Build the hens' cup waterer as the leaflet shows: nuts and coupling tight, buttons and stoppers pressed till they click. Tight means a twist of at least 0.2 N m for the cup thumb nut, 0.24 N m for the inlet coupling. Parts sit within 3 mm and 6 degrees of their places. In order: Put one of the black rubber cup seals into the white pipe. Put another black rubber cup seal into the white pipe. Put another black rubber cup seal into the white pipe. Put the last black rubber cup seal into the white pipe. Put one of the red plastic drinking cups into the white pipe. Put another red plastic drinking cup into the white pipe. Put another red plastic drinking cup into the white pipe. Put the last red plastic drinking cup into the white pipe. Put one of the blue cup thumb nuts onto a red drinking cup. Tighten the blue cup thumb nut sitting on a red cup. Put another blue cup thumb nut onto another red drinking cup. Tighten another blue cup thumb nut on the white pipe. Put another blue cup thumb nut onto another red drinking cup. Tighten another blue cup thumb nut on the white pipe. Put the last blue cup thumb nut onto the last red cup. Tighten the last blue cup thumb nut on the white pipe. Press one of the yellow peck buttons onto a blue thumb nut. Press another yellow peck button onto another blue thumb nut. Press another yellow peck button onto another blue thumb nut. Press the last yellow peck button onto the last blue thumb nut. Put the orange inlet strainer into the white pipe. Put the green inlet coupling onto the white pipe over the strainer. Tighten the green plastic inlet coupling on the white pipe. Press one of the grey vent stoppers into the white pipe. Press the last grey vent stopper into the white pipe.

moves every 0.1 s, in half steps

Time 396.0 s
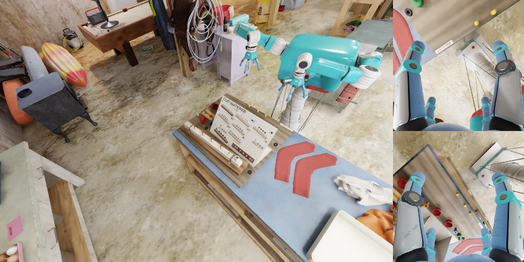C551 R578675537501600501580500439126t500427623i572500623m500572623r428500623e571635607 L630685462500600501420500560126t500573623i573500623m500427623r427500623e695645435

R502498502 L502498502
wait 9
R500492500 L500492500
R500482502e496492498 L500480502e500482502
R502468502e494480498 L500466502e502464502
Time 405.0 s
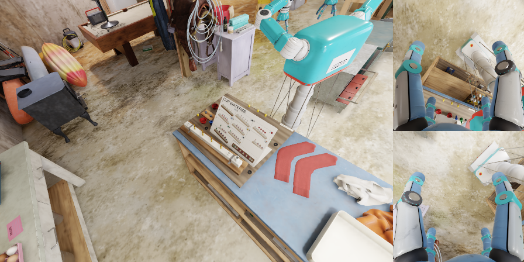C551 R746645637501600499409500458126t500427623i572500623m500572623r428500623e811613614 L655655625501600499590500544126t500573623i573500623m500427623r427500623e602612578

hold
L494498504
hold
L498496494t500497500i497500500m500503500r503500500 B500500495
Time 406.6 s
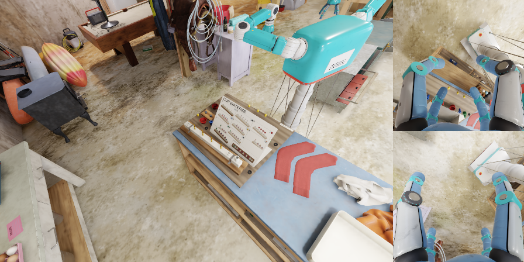C551 R748645637500600499409500460126t500427623i572500623m500572623r428500623e813613612 L618660592501600500584500554070t500546624i538500624m500462624r462500624e560617546

R504496494 L423508427500494502500t500488500i494500500m500506500r506500500
L423508429500494502500t500488500i494500500m500506500r506500500
L425508431500492500500t500487500i496500500m500504500r504500500e475490379
L425506429500490500500t500494498i487500496m500513496r513500496
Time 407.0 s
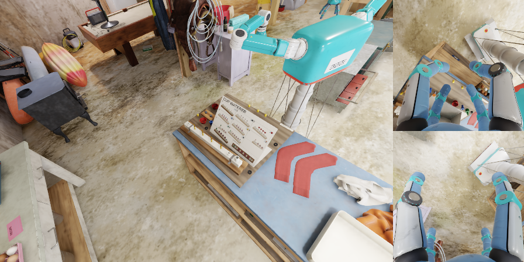C551 R749645637500600499409500460126t500427623i572500623m500572623r428500623e813613612 L601663577500600500581500559048t500532624i529500624m500471624r471500624e551617521

L427506425498492500500t500497500i498500500m500502500r502500500
L427508423498492500500t500498500
L427506425500492500500m500496501
L429506423500492500500
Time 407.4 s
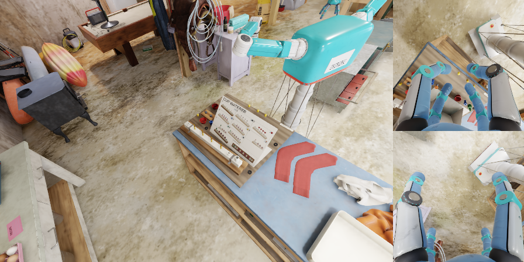C551 R749645637500600499409500460126t500427623i572500623m500572623r428500623e813613612 L582665558500600500577500564038t500526623i525500623m500475623r475500623e554612492

L431506421500492500500i501500500m500499500r499500500
L431504421500492500500
L429504423500492500500
L431506423500492500500e559480430
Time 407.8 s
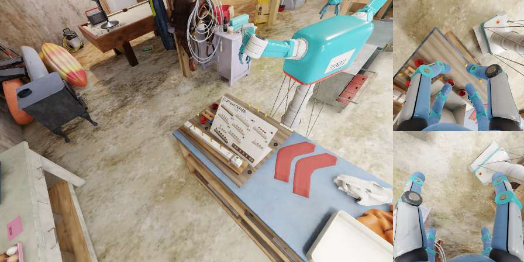C551 R749645636500600499409500460126t500427623i572500623m500572623r428500623e813613612 L567667541500600500572500569038t500526623i526500623m500474623r474500623e567604469

L431506423500492500500
L429504423500492500500
L431504421500492502500
L433506421500492502500
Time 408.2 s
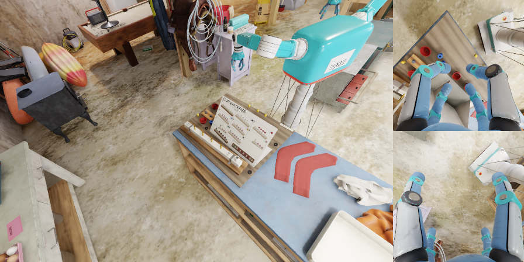C551 R749645636500600499409500460126t500427623i572500623m500572623r428500623e813613612 L551668524500600501568499573038t500526623i526500623m500474623r474500623e578601457

L433506419498492500500
L435506419500492500500
L437506417500492500500e519504483
L441506418500492502500e513506485
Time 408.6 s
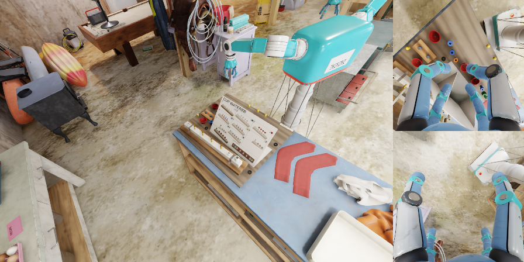C551 R749645636500600499409500460126t500427623i572500623m500572623r428500623e813613612 L537670505501600500563499577038t500526623i526500623m500474623r474500623e584600453

L453504432500492502500e508504492
L466502449
L483500473498498500500
L496498490
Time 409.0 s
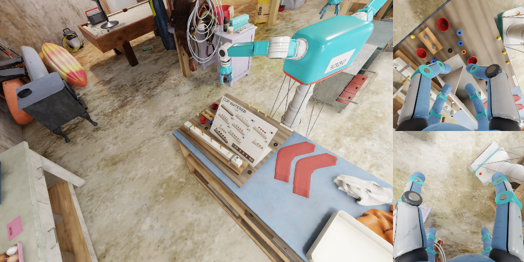C551 R749645636500600499409500460126t500427623i572500623m500572623r428500623e813613612 L529671494500600500560500580038t500526623i526500623m500474623r474500623e585601452

hold
L500498500
hold
hold
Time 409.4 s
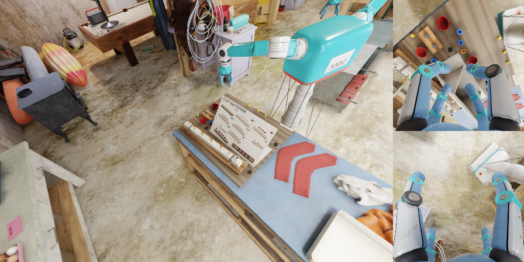C551 R749645636500600499409500460126t500427623i572500623m500572623r428500623e813613612 L529671494500600500560500580038t500526623i526500623m500474623r474500623e585601452

hold
L500496500
hold
hold
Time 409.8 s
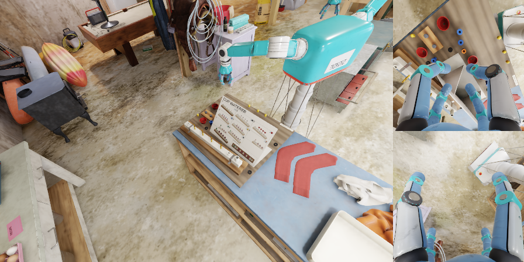C551 R749645636500600499409500460126t500427623i572500623m500572623r428500623e813613612 L529671494500600500560500580038t500526623i526500623m500474623r474500623e585601452

L501512518500498502500
L502528540498494504500
L504542558494492506500
L505554568492490508500
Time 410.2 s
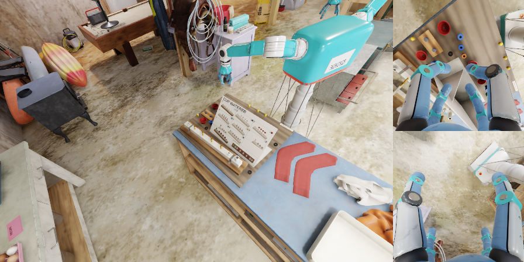C551 R749645636500600499409500460126t500427623i572500623m500572623r428500623e813613612 L529676502497600498557503582038t500526623i526500623m500474623r474500623e581601455

L503568564492490510500
L498578548492490510500
L493584516492490510500
L487586486492488510500
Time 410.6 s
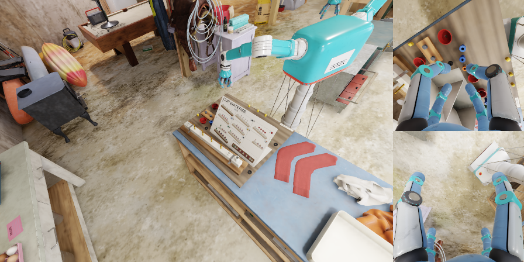C551 R749645637500600499409500460126t500427623i572500623m500572623r428500623e813613612 L528694511490599491550513585038t500526623i526500623m500474623r474500623e570604465

L484578459494488512500
L483568439494490512500
L483562427494490510500
L483560423494490512500
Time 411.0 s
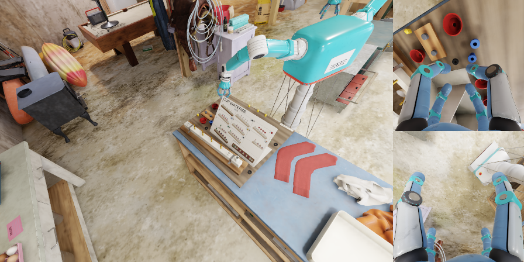C551 R749645636500600499409500460126t500427623i572500623m500572623r428500623e813613612 L525710499483597485542521589038t500526623i526500623m500474623r474500623e566606468

L483558425494490512500
L483558425492490512500
L483556425492490512500
L485552431494490510500
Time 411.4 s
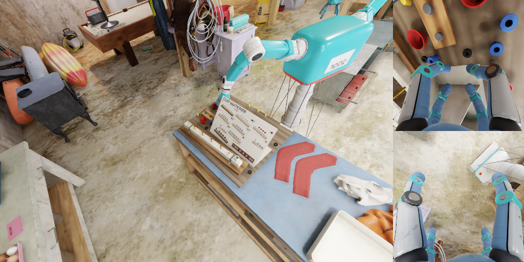C551 R749645636500600499409500460126t500427623i572500623m500572623r428500623e813613612 L521723482476595479533528590038t500526623i526500623m500474623r474500623e563610471

L488540444496492508500
L490528460498494508500
L495514478498498504500
hold
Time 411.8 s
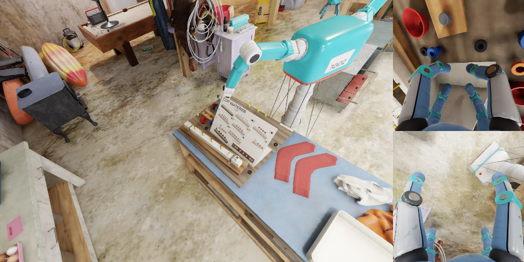C551 R749645636500600499409500460126t500427623i572500623m500572623r428500623e813613612 L519730473472593476527532591038t500526623i526500623m500474623r474500623e560614473

hold
hold
L502510502
L502524502
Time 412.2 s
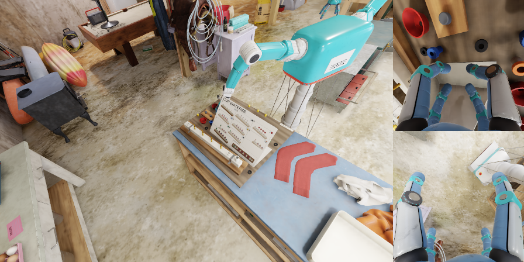C551 R749645636500600499409500460126t500427623i572500623m500572623r428500623e813613612 L519731473472593476527532591038t500526623i526500623m500474623r474500623e559615474

L500532502
L500534502
L500536500
L500536500
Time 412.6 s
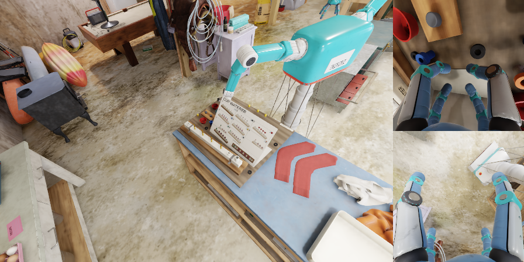C551 R749645636500600499409500460126t500427623i572500623m500572623r428500623e813613612 L519739474472593476528532591038t500526623i526500623m500474623r474500623e556621477

L500530500
L500524502e489522518
L498516510
L495506522
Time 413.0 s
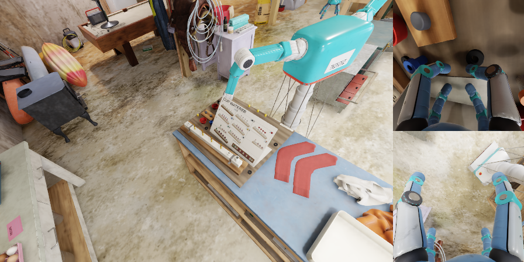C551 R749645636500600499409500460126t500427623i572500623m500572623r428500623e813613612 L519745474472593476528532591037t500524623i526500623m500474623r474500623e554626481

L497502524
L497502526t500503501
L495500526t500503501
L495498526
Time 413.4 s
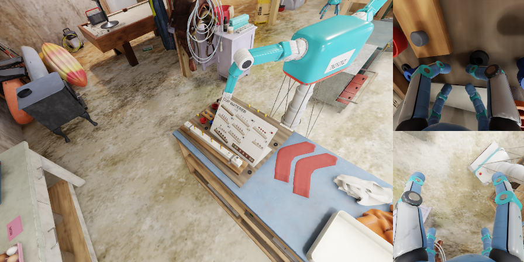C551 R749645636500600499409500460126t500427623i572500623m500572623r428500623e813613612 L518746480472593476528532591038t500525623i526500623m500474623r474500623e553627482

L497496514
L500498504
hold
Lt500500499
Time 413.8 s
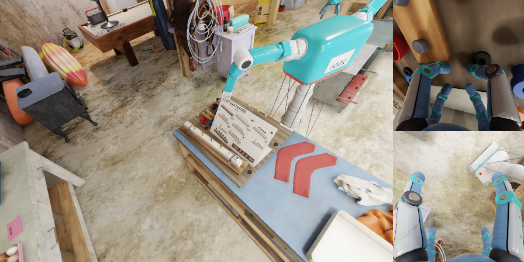C551 R749645636500600499408500460126t500427623i572500623m500572623r428500623e813613612 L517746482472593476528532591039t500526623i526500623m500474623r474500623e553627483

hold
hold
L500498498
Lt500500501
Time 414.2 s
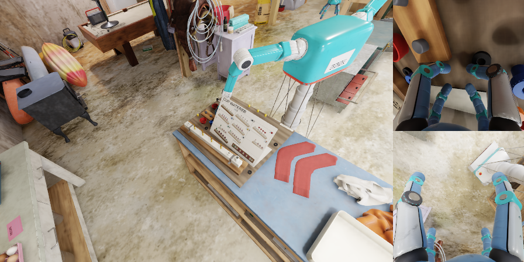C551 R749645636500600499409500460126t500427623i572500623m500572623r428500623e813613612 L517746482472593476528532591038t500526622i526500623m500474623r474500623e553627483

hold
hold
hold
hold
